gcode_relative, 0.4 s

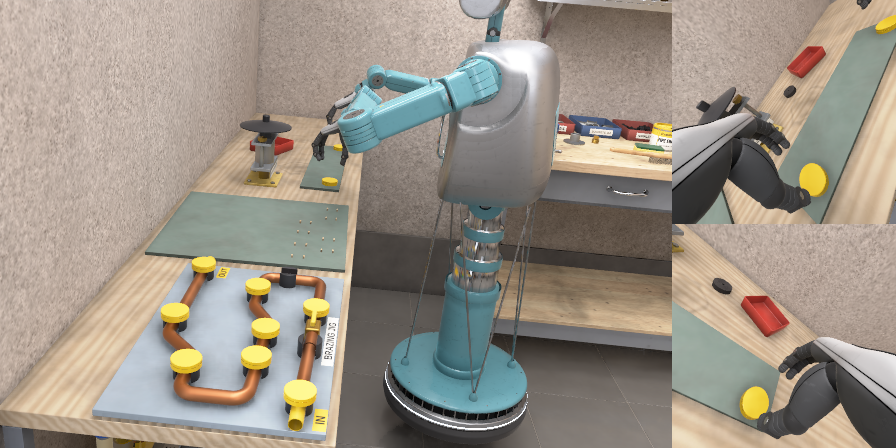R 585 -324 90, 0 0 -100, 100 9 0, 62, tips 16 8 124, 23 86 126, 6 85 125. L 475 74 90, 0 0 -100, -99 15 0, 61, tips 16 -9 125, 24 -85 126, 6 -85 125. Base. Camera -159 1862 634, 30 -88 -37, -93 -35 8

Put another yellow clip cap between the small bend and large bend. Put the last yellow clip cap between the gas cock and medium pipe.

T1 G91 G1 X1.6 Y-0.5 Z-22.7 A-0.5 B0.0 C-0.5 S61.8
T2 G91 G1 X0.1 Y1.0 Z-23.0 A0.0 B0.0 C0.0 S61.1
